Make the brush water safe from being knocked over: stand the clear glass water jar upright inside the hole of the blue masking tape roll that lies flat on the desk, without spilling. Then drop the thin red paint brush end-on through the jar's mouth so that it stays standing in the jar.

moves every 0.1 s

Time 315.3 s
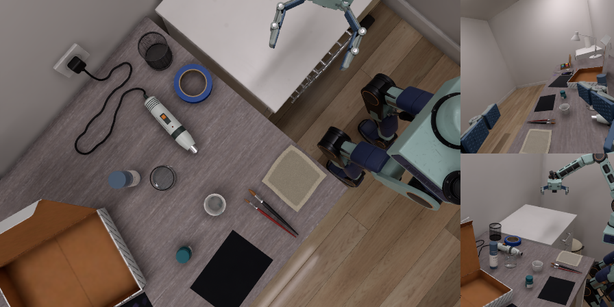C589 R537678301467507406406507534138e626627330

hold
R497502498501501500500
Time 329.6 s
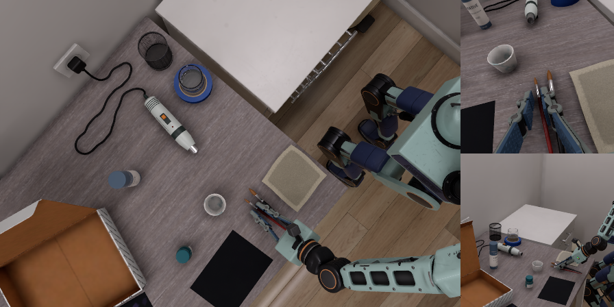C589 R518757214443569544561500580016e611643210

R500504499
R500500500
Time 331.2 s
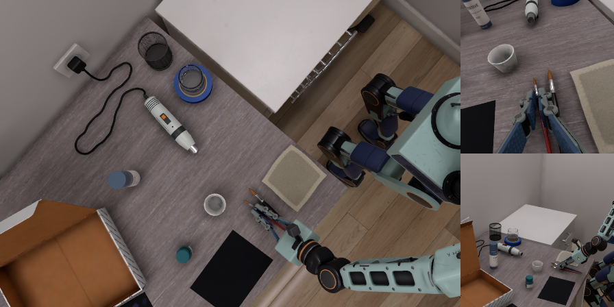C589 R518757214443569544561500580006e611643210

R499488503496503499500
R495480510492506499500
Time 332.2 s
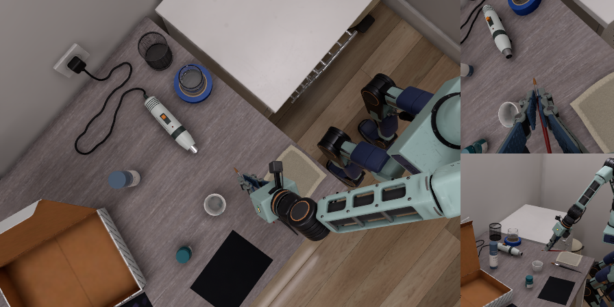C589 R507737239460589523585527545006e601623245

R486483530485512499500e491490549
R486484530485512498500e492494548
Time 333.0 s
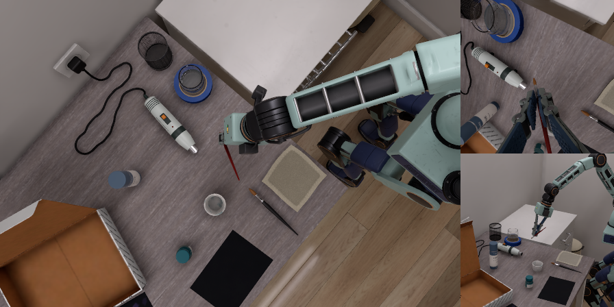C589 R495726264468595495595532500006e595622285

R485492533485512499500e496514547
R485493532485512499500e496517547
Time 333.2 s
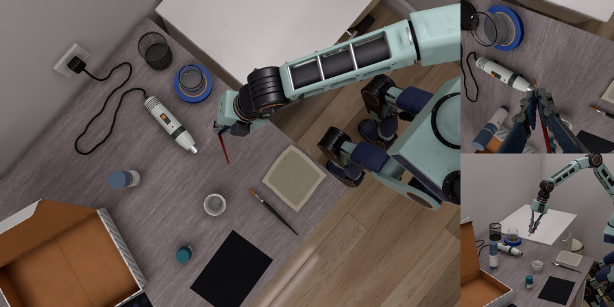C589 R492724271468594487594531488006e594624295

R484494534485512499500e497521547
R484495534485511499500e497524544
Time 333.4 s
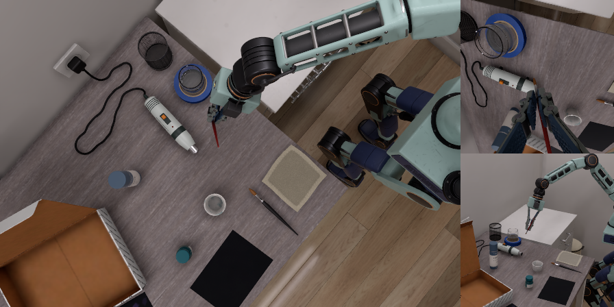C589 R488722281467592478592527473006e594629305

R484497534484512499500e497527542
R484498534484512498500e497529539
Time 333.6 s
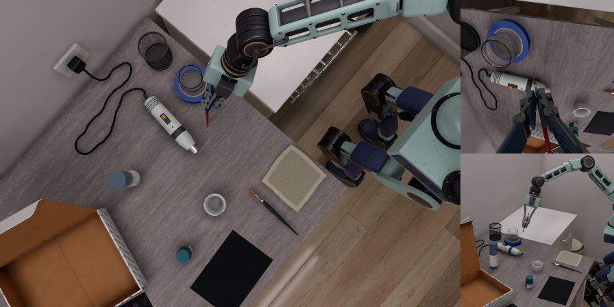C589 R484722288466589470590521461006e593635314

R484499534485512498500e497531536
R484499534485512499500e498532532
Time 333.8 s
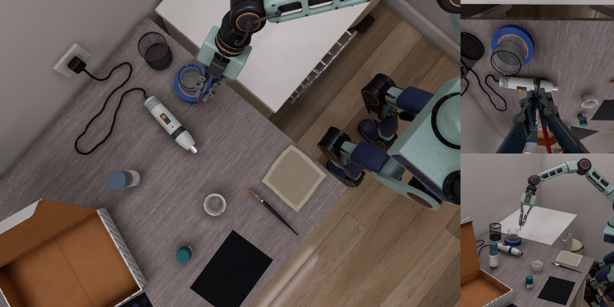C589 R481721295464586463586515451006e592642322

R484500534485512499500e498534529
R485500531486510499500e497534524
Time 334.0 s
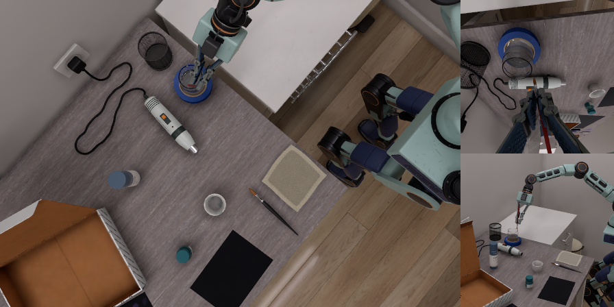C589 R477721303462582457582508443006e591649329

R487500529488510499500e498534522
R491500521491507500500e499526516
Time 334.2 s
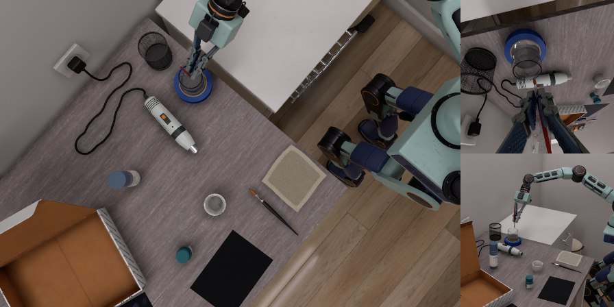C589 R475722309459578453578502437006e591657333

R494500512495505500500e499514508
R497500506
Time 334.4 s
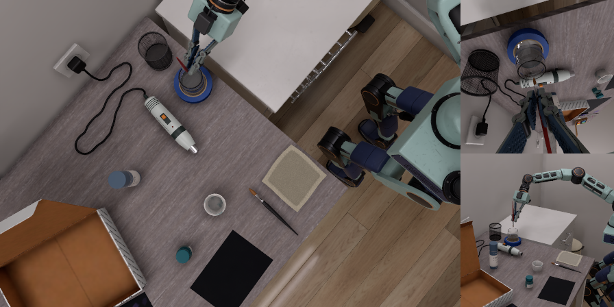C589 R474722311458577451576500435006e590660335

hold
hold
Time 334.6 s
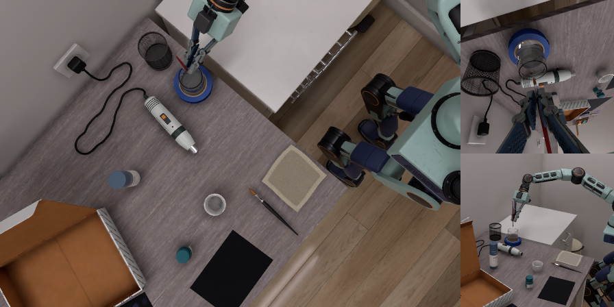C589 R474721311458577452576500435006e590661336

hold
R500500499499500500500
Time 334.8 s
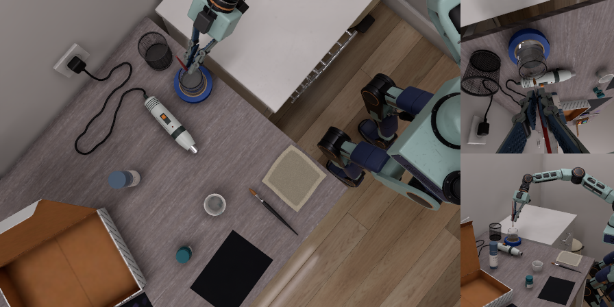C589 R474722311458577452576500435006e590660336

R500501499
R499505500
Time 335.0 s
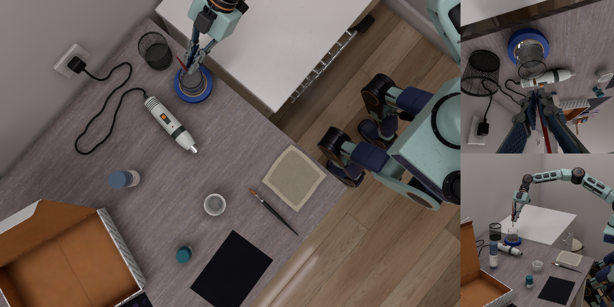C589 R474722311458576451576500434006e590661336

R499510499e499509504
R499519499e500518509
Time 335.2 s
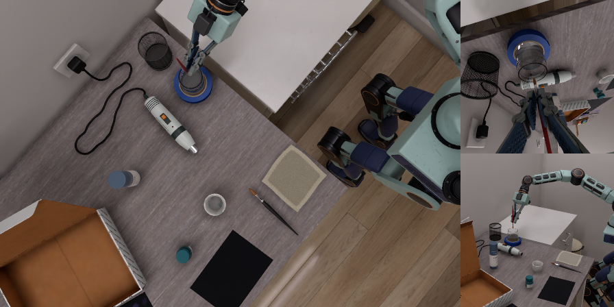C589 R473725311458576451576500435006e590663336

R499524499e499522510
R499521499e498520508
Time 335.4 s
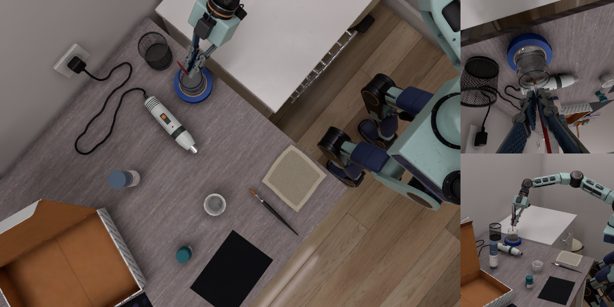C589 R473730310458576451576499435006e590668339

R499514499
R500507500500499500500
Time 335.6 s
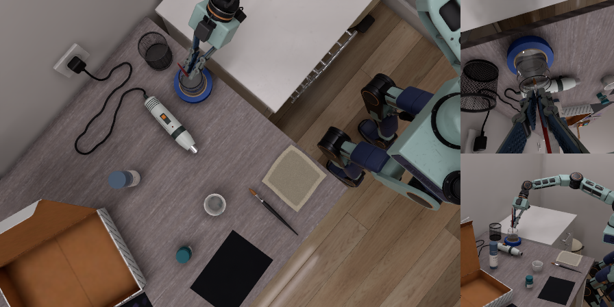C589 R473733310458576451576500435006e590670340

R500502500
R500500500500500500500
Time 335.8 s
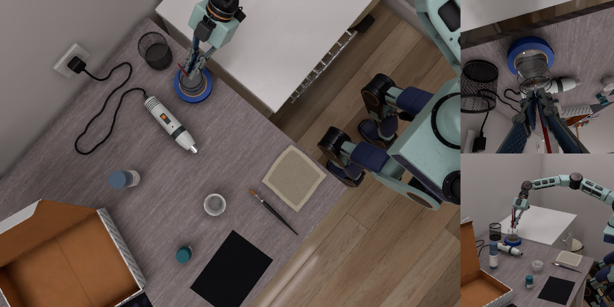C589 R473733310458576450576500435006e590671340

hold
hold
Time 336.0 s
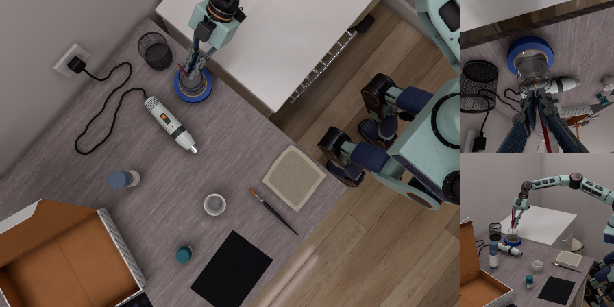C589 R473733310458576451576500435006e590671340

R500500500500500500530
hold
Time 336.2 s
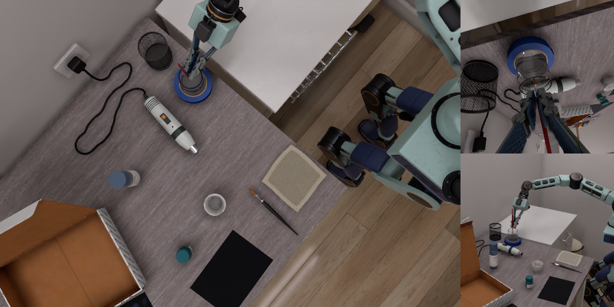C589 R473733310458576451576500435010e590671340

hold
hold
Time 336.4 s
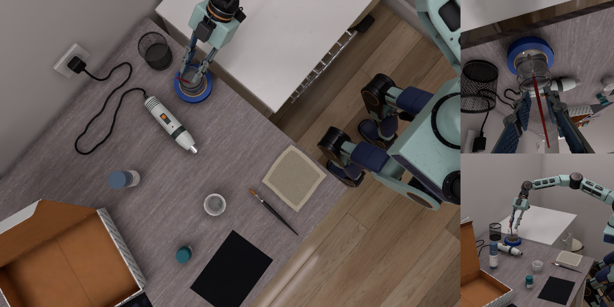C589 R473733310458576451576500435034e590671340

hold
hold
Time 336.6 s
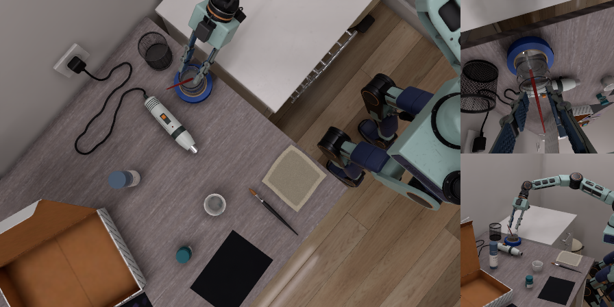C589 R473733310458576451576500435036e590671340

R500499500500500500505
R502496502
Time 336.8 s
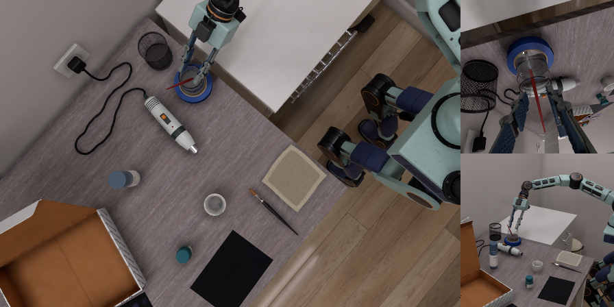C589 R473733310458576451576500435037e590671340

R505490506500500500518e506500505
R510482512e511502510
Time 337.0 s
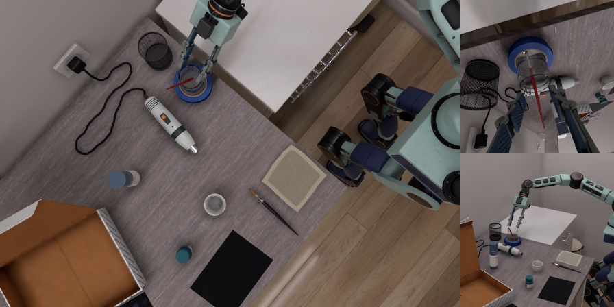C589 R475730312458576451576500435053e591671341

R515476518500500500526e515501513
R520473525e519496513
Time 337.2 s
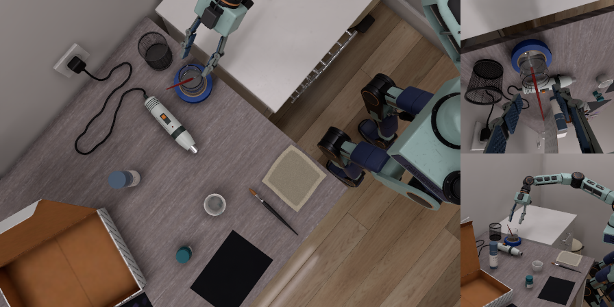C589 R478724316458576451576500435066e594671343

R525474529500500500525
R525478529
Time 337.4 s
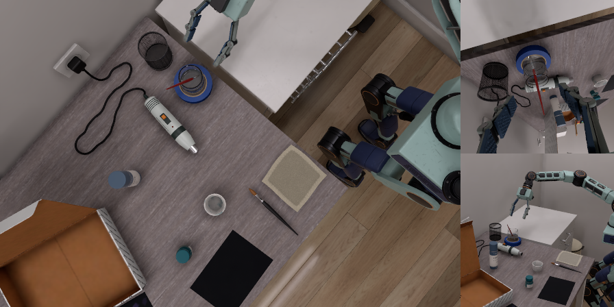C589 R484718323458576451576500435086e600669346

R522483525499499500505
R515490518
